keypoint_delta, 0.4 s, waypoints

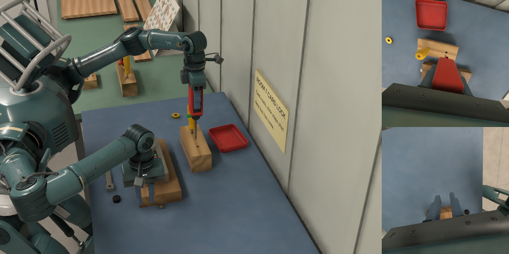R -150 939 1054, 0 100 1, -97 0 -24, 22. L -6 839 1415, 0 100 1, 21 1 -98, 42. Base. Camera 1932, -1 55 83, 100 2 0

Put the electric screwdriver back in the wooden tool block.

R500500500 L504516497498499510502499491 B500500500
